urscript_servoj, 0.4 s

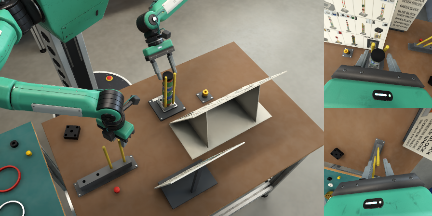R joints 108 44 -111 86 -76 83 -61, 660 -302 218, -1 0 -100, 99 17 -1, 32. L joints 91 32 -94 121 44 -73 -102, 592 29 216, 67 -24 -70, -33 -94 0, 56. Torso joints 604. Camera 1061 -548 1080, -36 42 -83, 76 65 0
servoj([1.8900, 0.7698, -1.9457, 1.5010, -1.3305, 1.4488, -1.0669]) # right
rq_move(181) # right
servoj([1.5887, 0.5663, -1.6476, 2.1122, 0.7745, -1.2680, -1.7822]) # left
rq_move(126) # left
set_torso([0.604])

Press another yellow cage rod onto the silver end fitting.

servoj([1.8901, 0.7721, -1.9456, 1.5033, -1.3302, 1.4492, -1.0671]) # right
rq_move(255) # right
servoj([1.5888, 0.5646, -1.6474, 2.1111, 0.7747, -1.2685, -1.7819]) # left
